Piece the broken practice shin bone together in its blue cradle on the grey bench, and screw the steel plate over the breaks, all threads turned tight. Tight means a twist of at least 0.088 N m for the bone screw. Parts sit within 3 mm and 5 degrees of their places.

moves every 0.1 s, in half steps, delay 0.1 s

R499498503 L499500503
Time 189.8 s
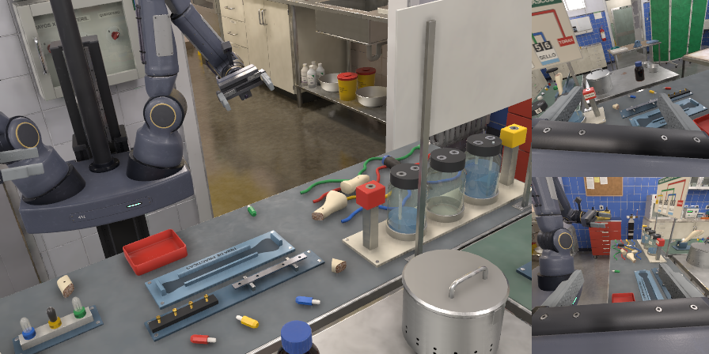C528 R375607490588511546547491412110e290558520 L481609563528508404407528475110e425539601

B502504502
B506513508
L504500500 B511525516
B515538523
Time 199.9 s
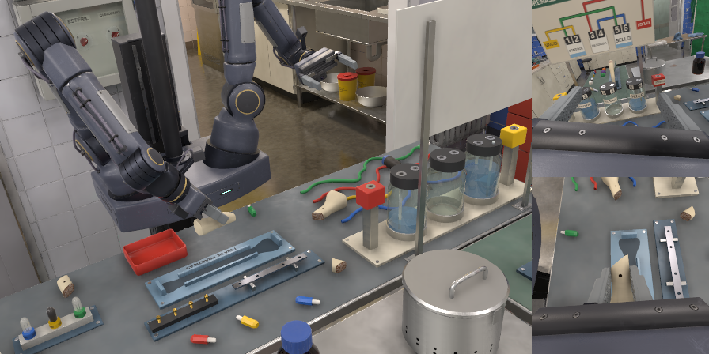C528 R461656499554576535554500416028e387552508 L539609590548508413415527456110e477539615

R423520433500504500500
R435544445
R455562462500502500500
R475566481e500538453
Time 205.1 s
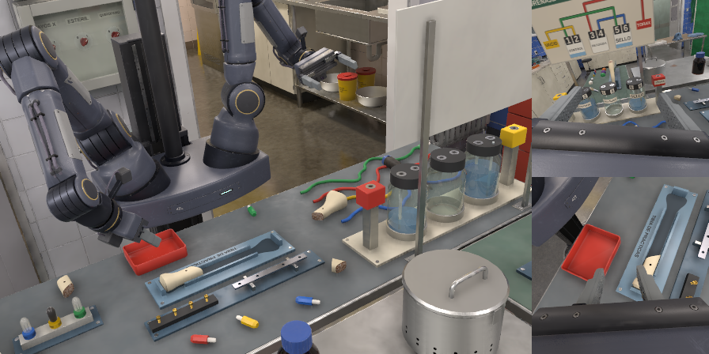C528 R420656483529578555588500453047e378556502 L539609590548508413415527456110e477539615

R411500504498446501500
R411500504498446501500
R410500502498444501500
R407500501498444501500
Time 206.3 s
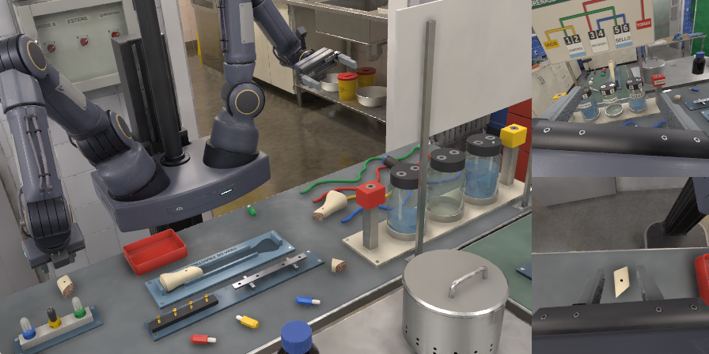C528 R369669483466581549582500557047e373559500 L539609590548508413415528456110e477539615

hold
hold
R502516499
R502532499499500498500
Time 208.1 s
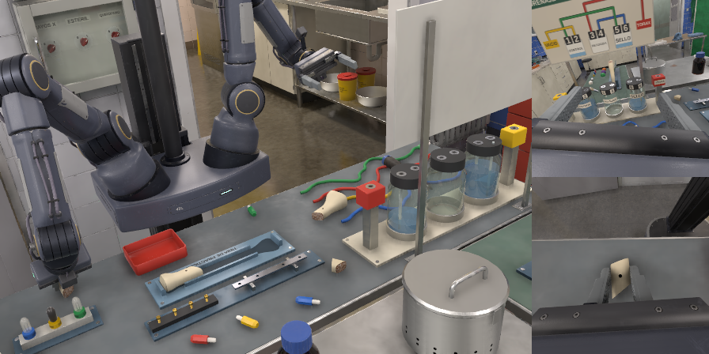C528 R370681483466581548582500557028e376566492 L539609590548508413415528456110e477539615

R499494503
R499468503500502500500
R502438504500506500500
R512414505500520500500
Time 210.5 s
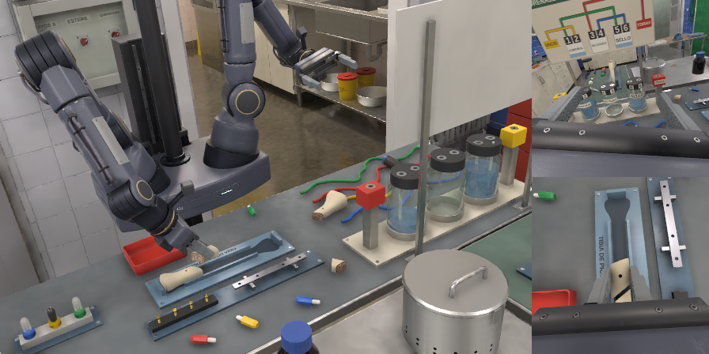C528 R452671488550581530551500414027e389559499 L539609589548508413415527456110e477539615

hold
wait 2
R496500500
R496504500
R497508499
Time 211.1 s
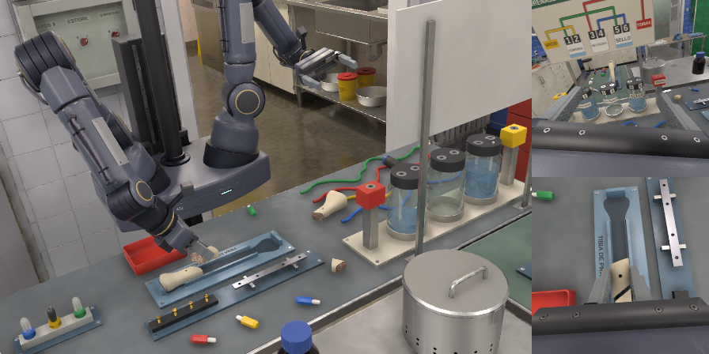C528 R452671488550581530551500414027e389559499 L539609590548508413415527456110e477539615

R498510501
R498510501
R498510501
R498510501
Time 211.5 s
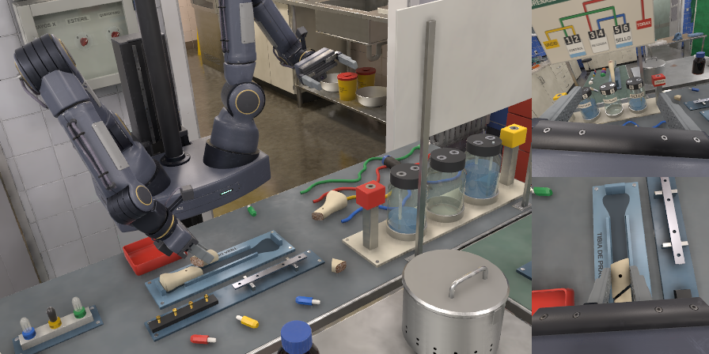C528 R452673488550581530551500414027e389560497 L539609590548508413415527456110e477539615

R498510501
R496510500
R496508500
R496508500
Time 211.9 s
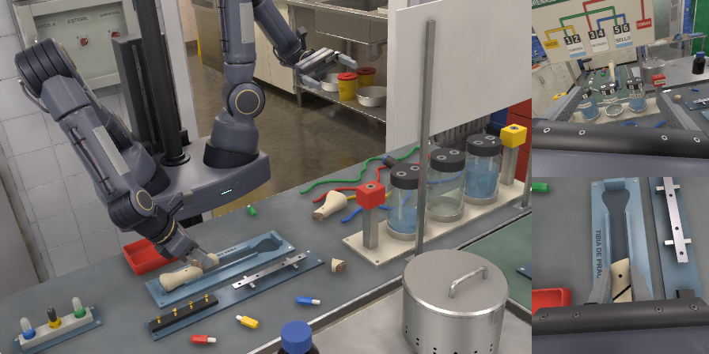C528 R452676488550581530551500414027e389562495 L539609590548508413415527456110e477539615

R496510500
R497508499
R497506499
R498506501
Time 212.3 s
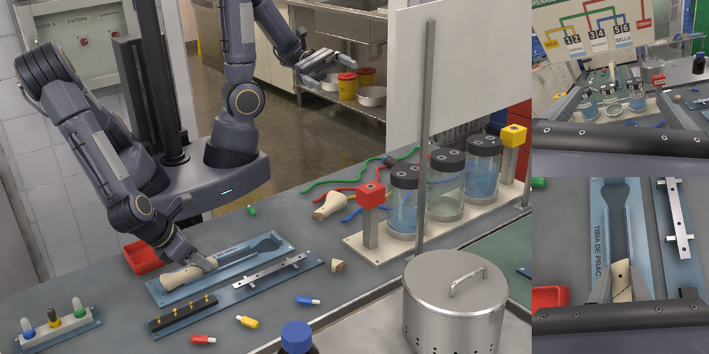C528 R451678487550581530551500414027e389563494 L539609590548508413415527456110e477539615

R498508501
R498506501
R498498501
hold
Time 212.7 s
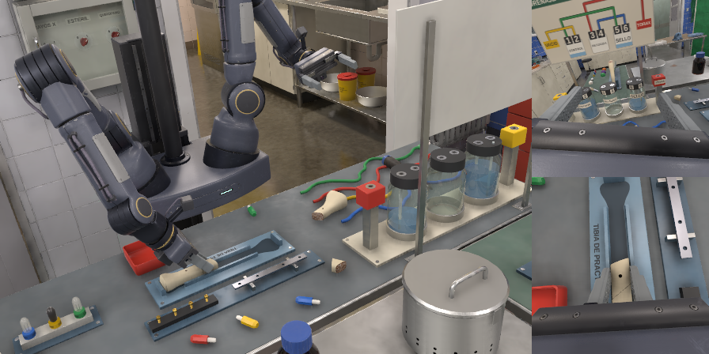C528 R451679487550581530551500414027e390564493 L539609590548508413415527456110e477539615

hold
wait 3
R498498501500500500519
hold
hold
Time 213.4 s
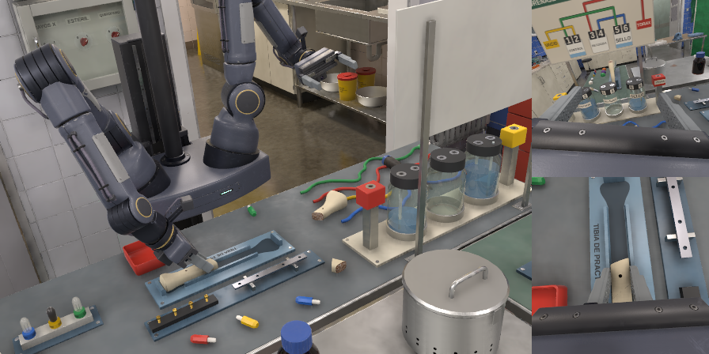C528 R451679487550581530551500414027e390564493 L539609590548508413415528456110e477539615

hold
hold
R499500503
R499488503
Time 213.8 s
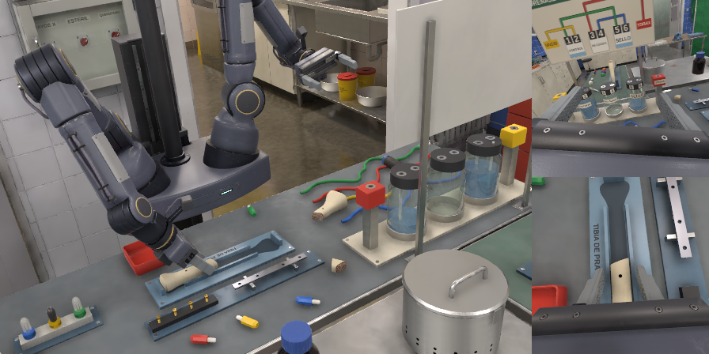C528 R451679487550581530551500414046e389564493 L539609590548508413415527456110e477539615

R499458503499502498500
R504428500499508498500
R520406499502518499500
R544410499502526499500
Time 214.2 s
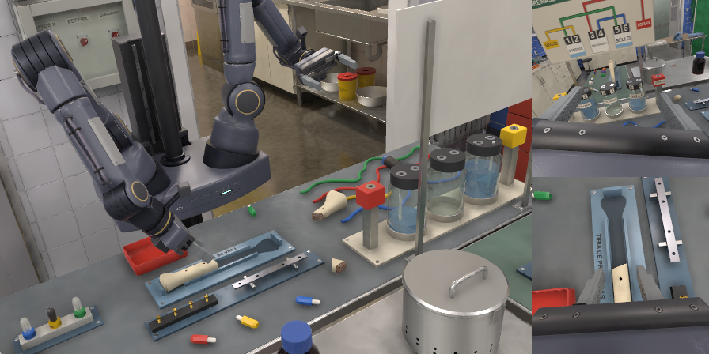C528 R452668487552581527547499412046e387558499 L539609590548508413415528456110e477539615

R574438497501532497500
R598464497501536497500
R611482495501538497500
R613492494500540496500
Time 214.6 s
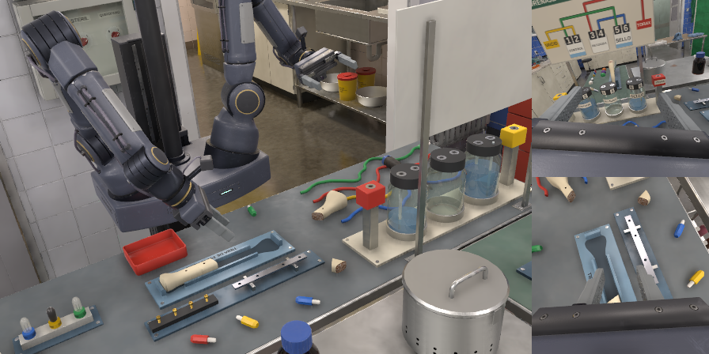C528 R469656486558580514524500403046e390552508 L539609590548508413415527456110e477539615

R613498494500542496500
R613500494500544496500
R610498493498544496500
R608500494498542496500
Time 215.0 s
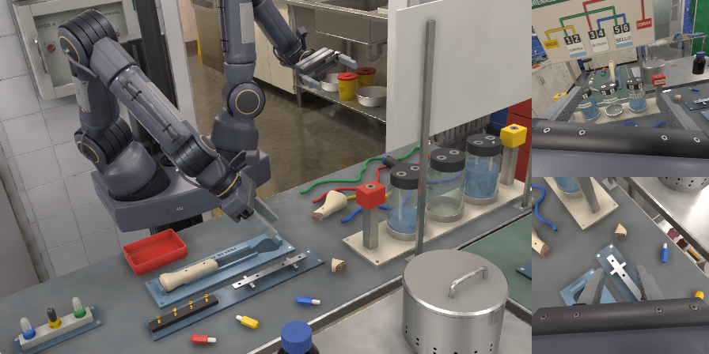C528 R494656484562578495492500400046e407553511 L539609590548508413415527456110e476539614

R608504494498540496500
R602516495498536496500
R585538496498532496500
R564558495498528496500
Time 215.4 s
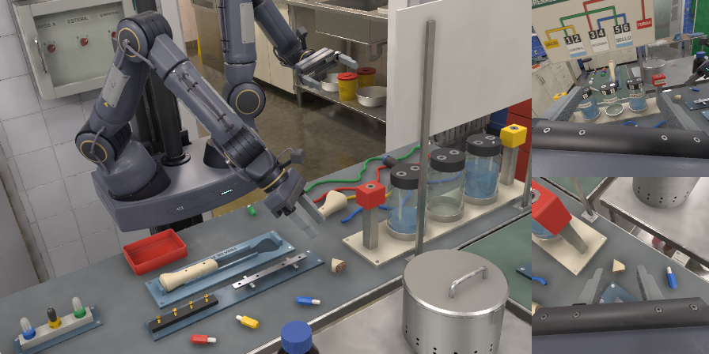C528 R517658483560577478465500406046e431558525 L539609590548508413415527456110e476539614

R533564495499520498500
R511554495498512501500
R499530498
R498508501499500498500
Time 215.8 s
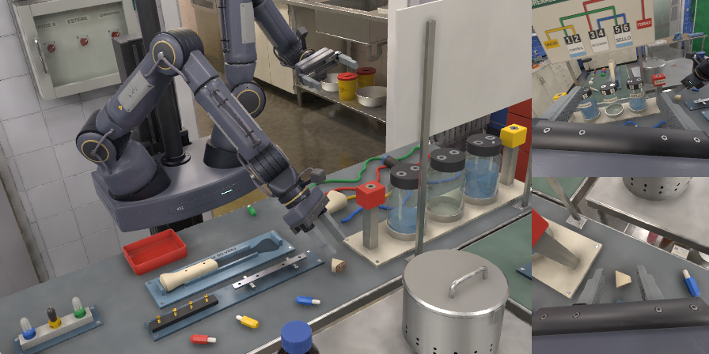C528 R524670482557577470453500412046e446568530 L539609590548508413415527456110e476539614

hold
R496498497
R497504499
R496520497
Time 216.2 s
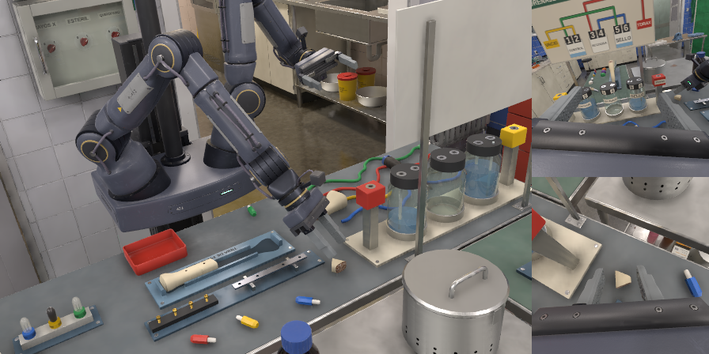C528 R524671482557576470453500412046e445569528 L539609590548508413415527456110e477539615

R496534495
R496536495
R496530497500502500500
R497522499
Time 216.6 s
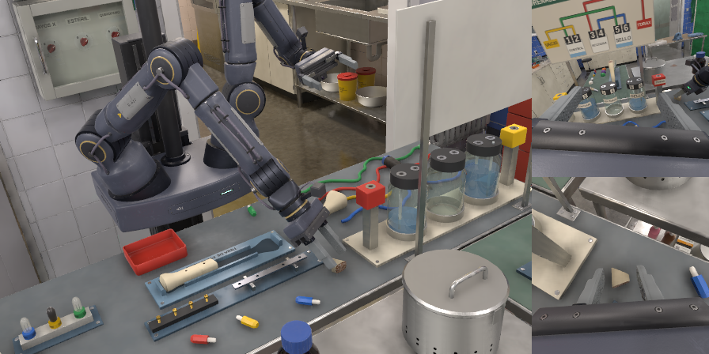C528 R524678481557576470453500412046e446572522 L539609590548508413415527456110e477539615

R498518501
hold
hold
hold
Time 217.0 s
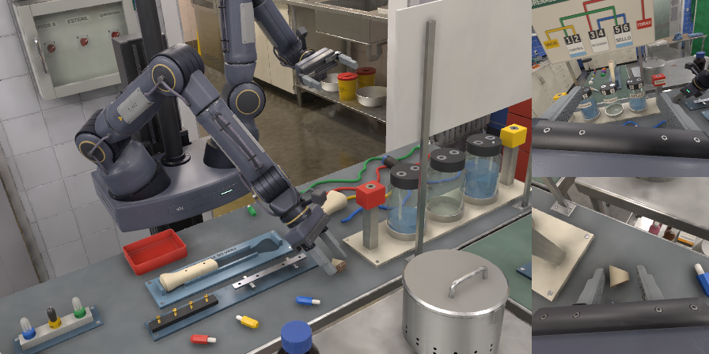C528 R524681481557576469452500412046e446575519 L539609590548508413415527456110e477539615

hold
hold
hold
R496498500
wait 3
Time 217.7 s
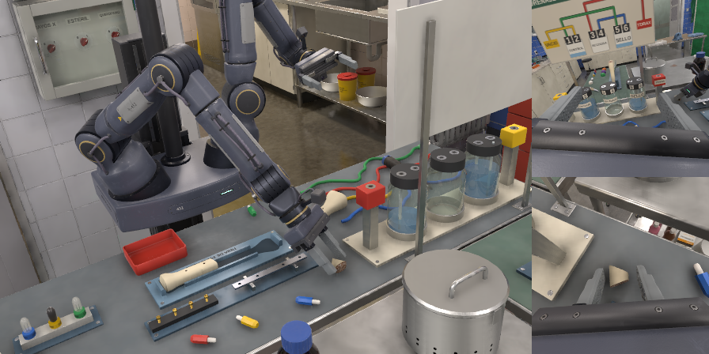C528 R524681481557576469452500412046e446575518 L539609590548508413415527456110e477539615

R498500501500500500460
R498500501500500500460
R498498501500500500460
hold
R496498500500500500462
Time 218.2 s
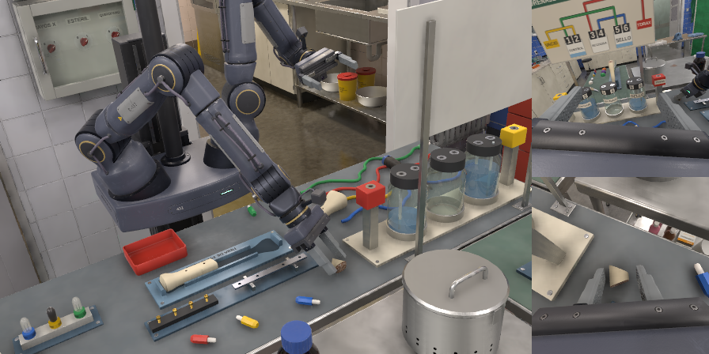C528 R524681481556577469452500412038e446575519 L539609590548508413415527456110e477539615

hold
R498486501
R499460503501498502500
R495432504503492505500
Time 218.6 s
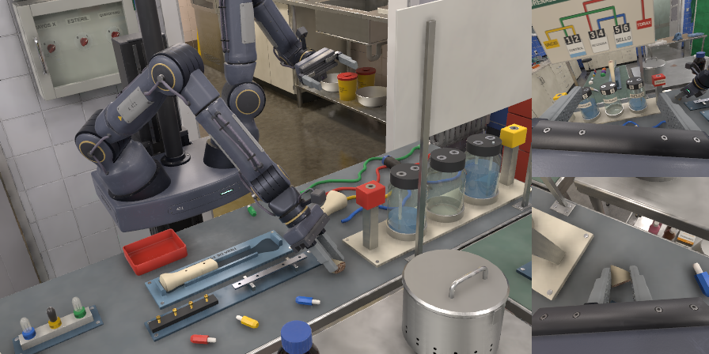C528 R524681481556577469452500412027e446574520 L539609590548508413415527456110e477539615

R487412506503482512500e491456573
R469410509506474517500e475454550
R436428511508468521500e459452520
R410450512506462522500e444452494
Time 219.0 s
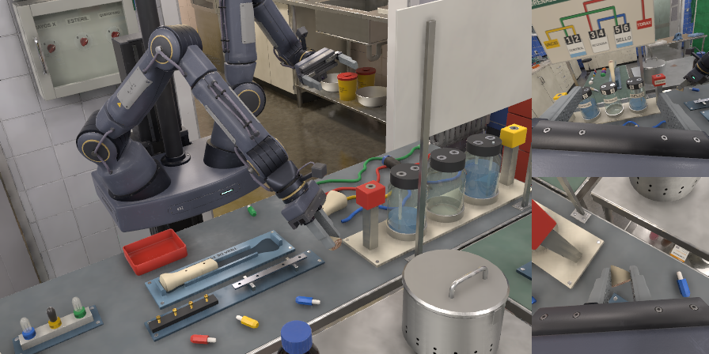C528 R521664482553582478463499407027e444565533 L539609590548508413415527456110e476539614

R395476513505458520500e437456475
R393494514503458516500e433464464
R392500515502458508500e426468458
R390500516501456502500e415470453
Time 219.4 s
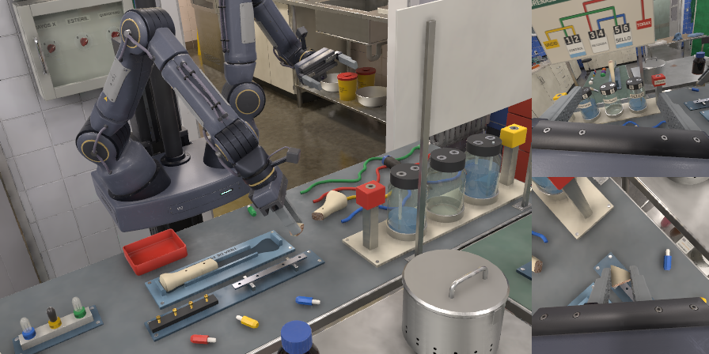C528 R503657484546589494488500401027e430555529 L539609590548508413415527456110e477539615

R391500518502456495500
R394500516503456488500
R396502515505458482500
R405512515508464480500
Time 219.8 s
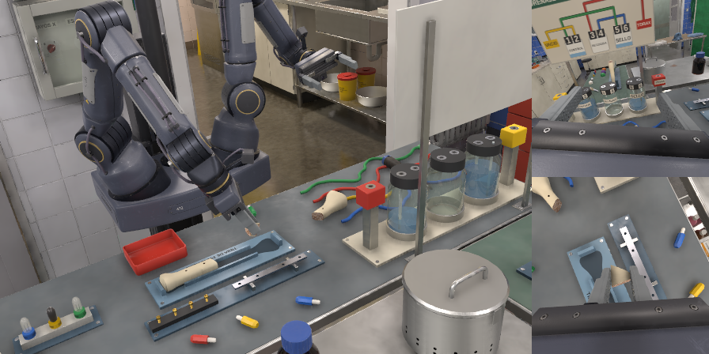C528 R480657488546588509520500402027e410550519 L539609590548508412415527456110e477539615

R418536513508468480500
R438554510507472483500
R466560508505480488500
R485548505504490494500
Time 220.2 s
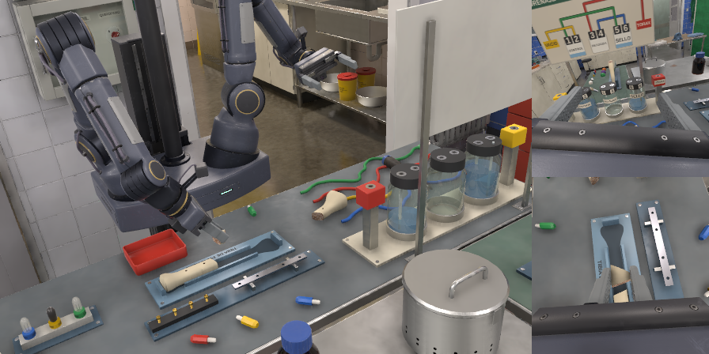C528 R460664491554579528547500412027e397554506 L539609590548508413415527456110e477539615

R495524503
R498506501500498500500
hold
hold
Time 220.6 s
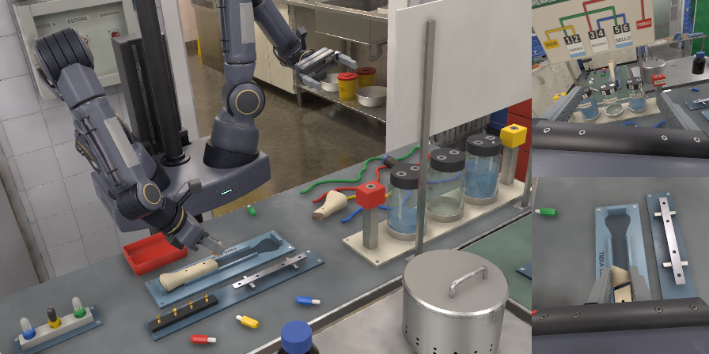C528 R459671492555577533551500414027e397558500 L539609590548508413415527456110e477539615

R499500503498500501500
R500504504496500506500
R500508504495500509500
R499510503
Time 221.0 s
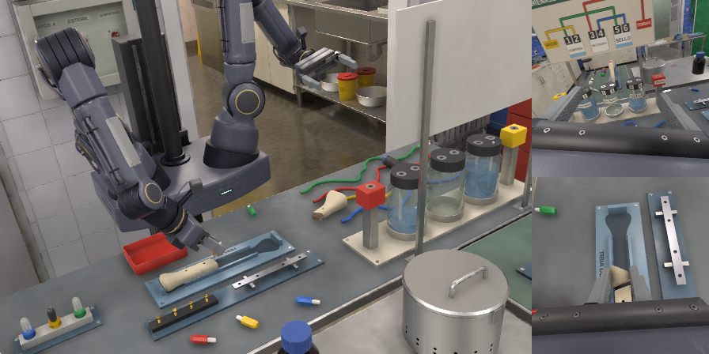C528 R459671492554578532551500414027e398558501 L539609590548508413415527456110e477539615

R498510501
R498510501
R498510501
R498510501498500501500
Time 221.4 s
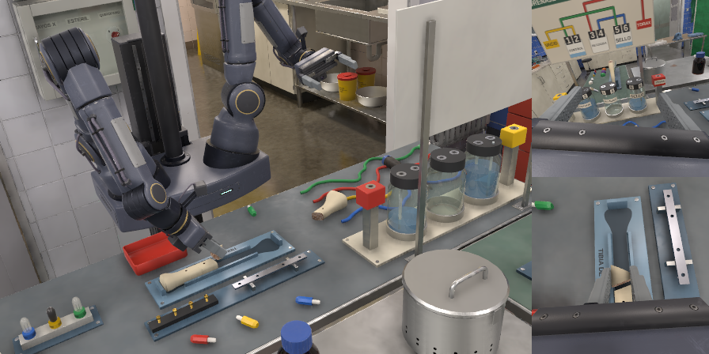C528 R459673492551580531551500414027e400559500 L539609590548508413415527456110e477539615

R496510500
R496510502
R498510501
R497510499
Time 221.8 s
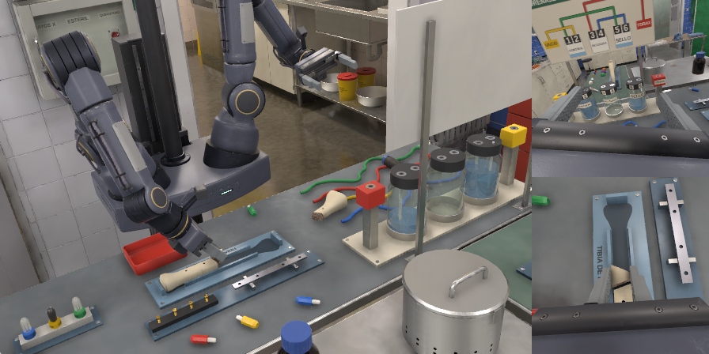C528 R458676492551581530551500414027e401560499 L539609590548508413415527456110e477539615

R496510500
R496510500
R496508500
R496506500500500500500
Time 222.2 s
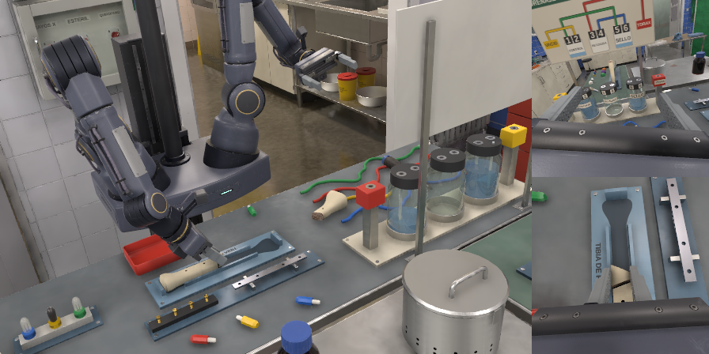C528 R458678492551580530551500414027e401562497 L539609590548508413415527456110e477539615

R496508502
R496512502
R498498501
hold
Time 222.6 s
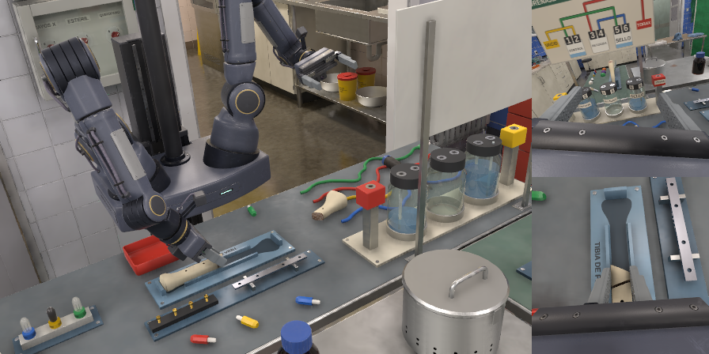C528 R458679492552580531551500414027e400562496 L539609590548508413415527456110e477539615

hold
hold
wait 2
R496500500
R493500499
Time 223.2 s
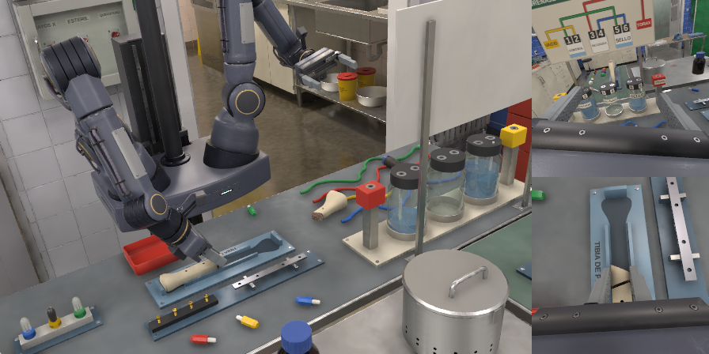C528 R458679491551580530551500414027e401562497 L539609590548508413415527456110e477539615

hold
hold
R498498501500500500500
hold
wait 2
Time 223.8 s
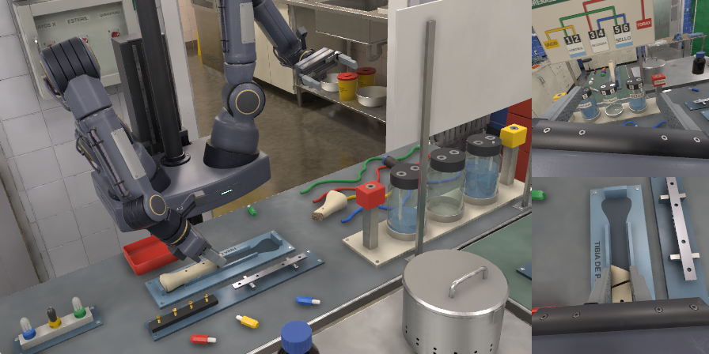C528 R458679491551580531551500414027e401562497 L539609590548508413415527456110e477539615

R498500501500500500519
hold
hold
hold
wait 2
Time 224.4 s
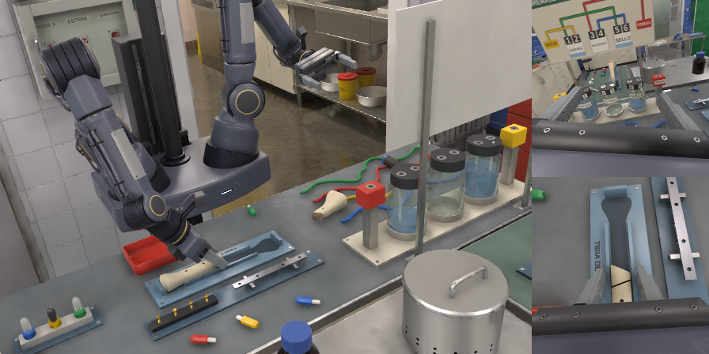C528 R458679491551580531551500414046e401562497 L539609590548508413415527456110e477539615

R498496501
R496472502498496501500 L519500502
R495444503498490501500 L546502504
R500428509497474504500 L570502506
R504428513496454506500 L583502506
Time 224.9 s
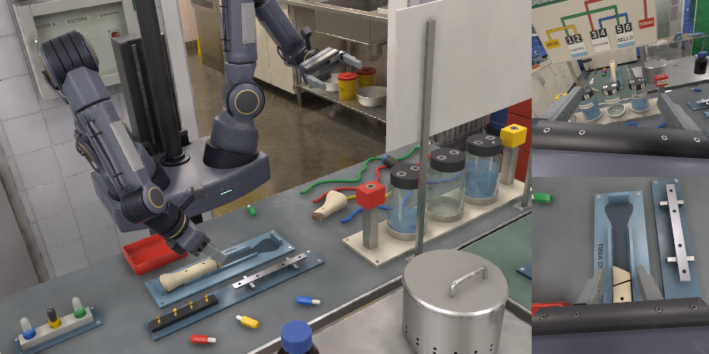C528 R457673491550581532554499416046e400558501 L544609590548508412415528456110e480539616

R513436518495442507500 L592504506
R521448525494440505500 L594504505
R531464532495442504500 L589504505
R536478533495442504500 L581502507
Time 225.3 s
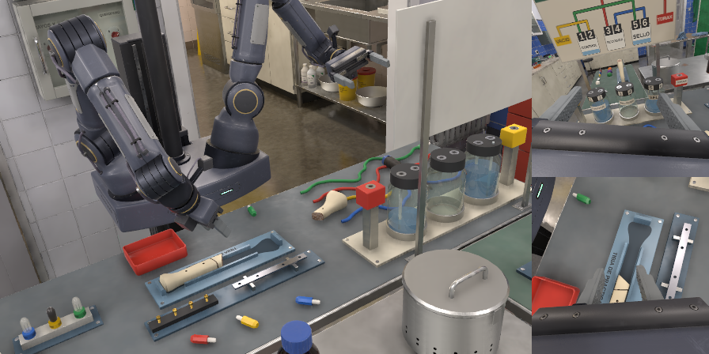C528 R459661494534584543579500438046e403554508 L561610590547508412414527456110e494543620

R538490533495442503500 L567502505
R536496533494442501500 L555502504
R536500533494440501500 L535500503
R535500532493442499500
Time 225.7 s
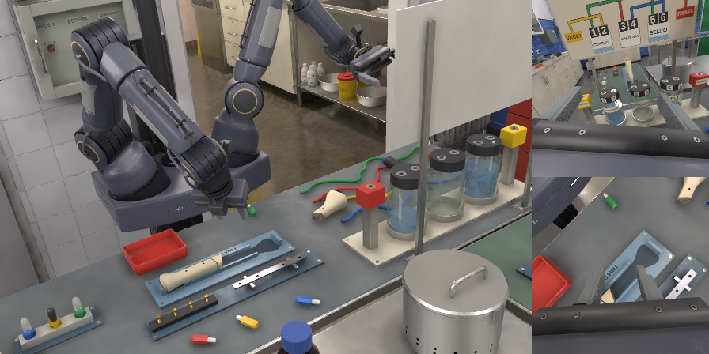C528 R468657501511586550598501478046e414557509 L578611591547508412414527456110e505547621

R534500528495442498500
R533500526495442498500
R535500525495442498500
R534500524496444497500
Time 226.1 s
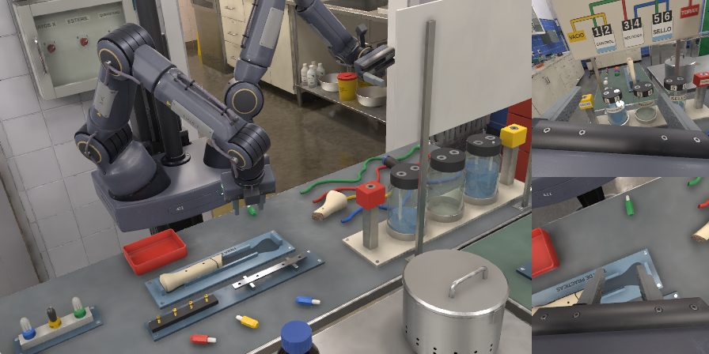C528 R477657508486589544596500529046e426562511 L581611591548508413415527456110e506547621

R534500524497442499500
R534500524497442499500
R533500522498442496500
R535498521498440496500
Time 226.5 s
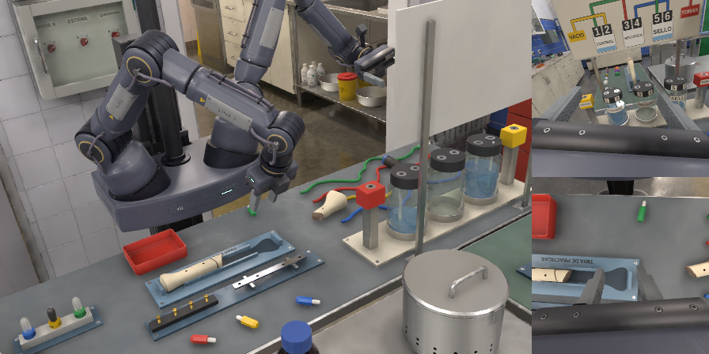C528 R484657512472590534578501562046e437567515 L581611591548508413415527456110e506547621

R535498521499440498500
R535500521499442498500
R535500521500442500500
R535500521500442500500
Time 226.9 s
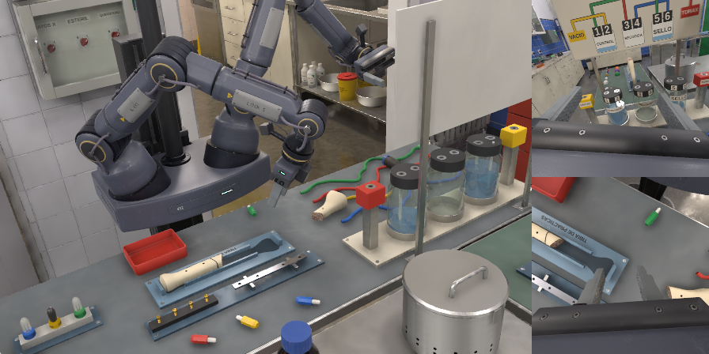C528 R493657517461591516539500592046e445572521 L581611591548508413415527456110e506547621

R535500521500442500500
R536498520500440500500
R536498520501442502500
R539500521499440503500
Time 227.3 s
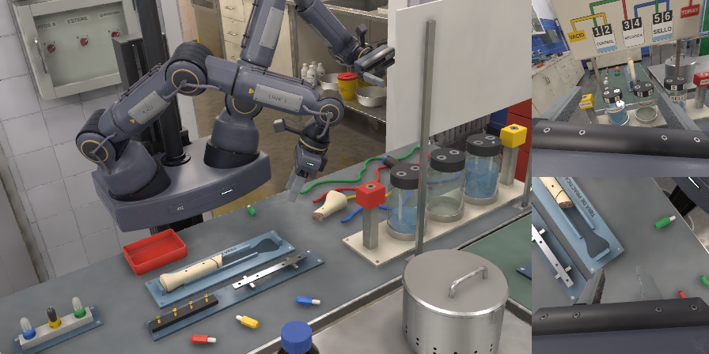C528 R502657521457590498495500600046e453578528 L581611591548508413415527456110e506547621

R538500519499440503500
R539498521499440503500
R539498521496442502500
R542498522496442502500
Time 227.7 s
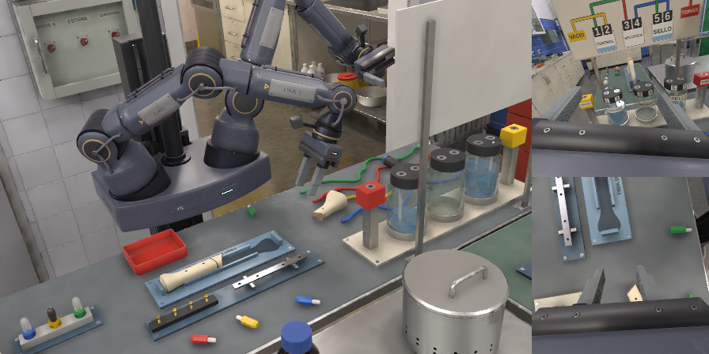C528 R511657526460589479452499588046e458583537 L581611591548508413415527456110e506547621

R544498521497442504500
R544500521495440504500
R544498523495440503500
R545498525495442503500
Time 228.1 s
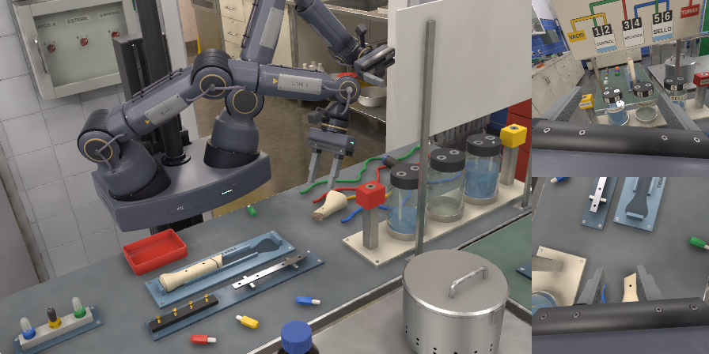C528 R521657530471587461419499559046e462586545 L581611591548508413415527456110e506547621

R547498524494442501500
R548498526492442502500
R549496527491442500500
R552498530491440500500
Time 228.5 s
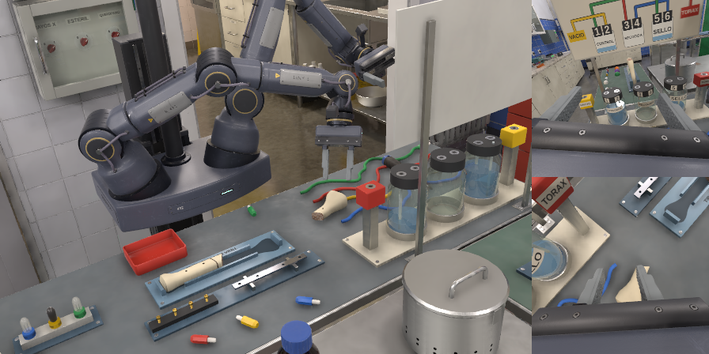C528 R530657534487585449403499524046e463587552 L581611591548508413415527456110e506547621

R554498529493442499500
R553500532492442497500
R554508534491442495500
R554518534491442495500
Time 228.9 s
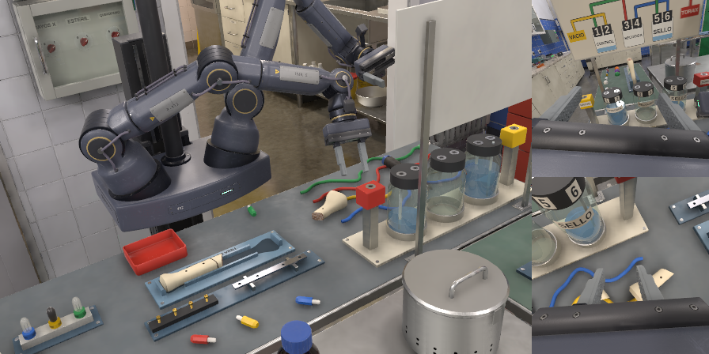C528 R544657541514581443403499474046e462587556 L581611591548508413415527456110e506547621

R548532530493444495500
R539544525495446494500
R524550517496458495500
R512552510496470495500
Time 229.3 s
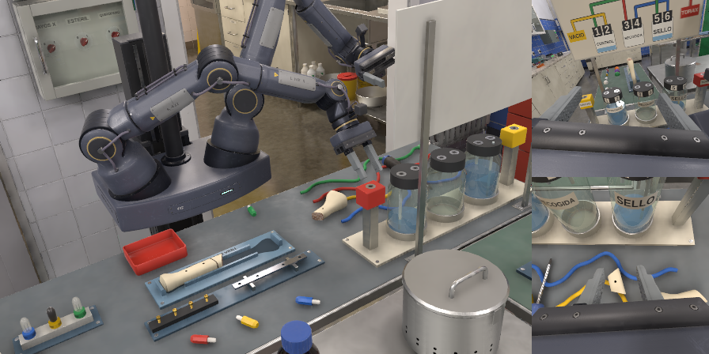C528 R554663547537578449419499441046e462587557 L581611591548508413415527456110e506547621

R504534505498484496500
R498514501
hold
hold
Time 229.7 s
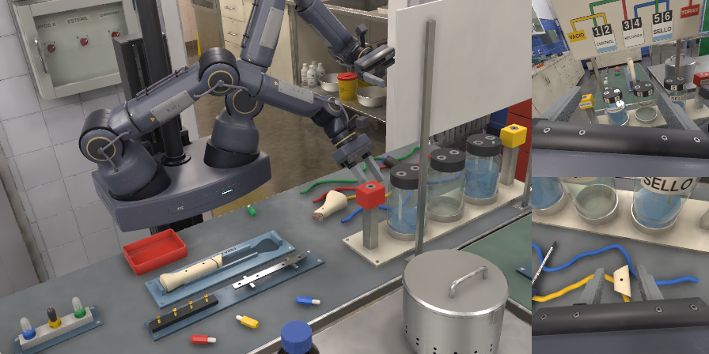C528 R557672549548575455432499426046e463589556 L581611591548508413415527456110e506547621

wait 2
L496496502
L495496503
L495496503
hold
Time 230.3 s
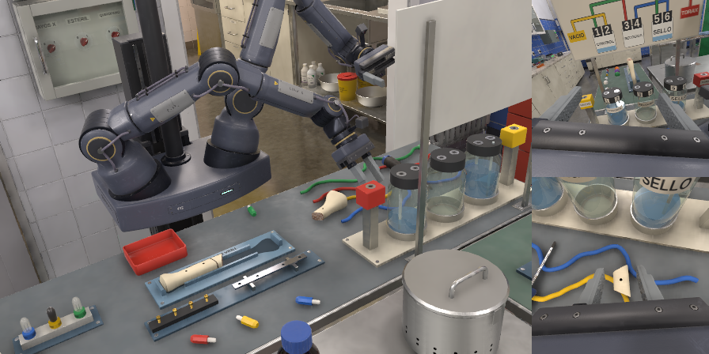C528 R557672549548575455432499427046e463588556 L581611591548508413415527456110e506547621

hold
R498514501
R498530501500498500500
R498534501
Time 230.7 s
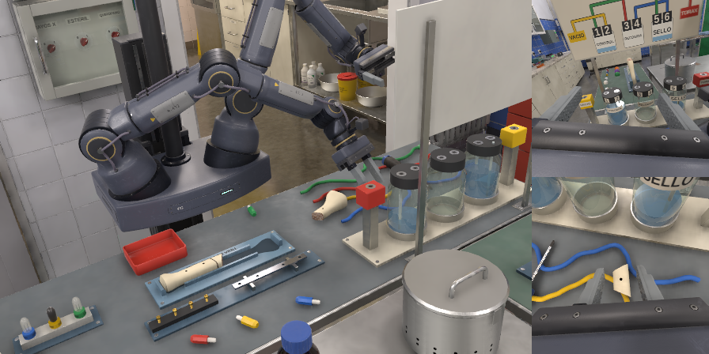C528 R557674549548576455432499426046e463589556 L581611591548508413415527456110e506547621

R500528500
R498522501
R497518499
R496510500
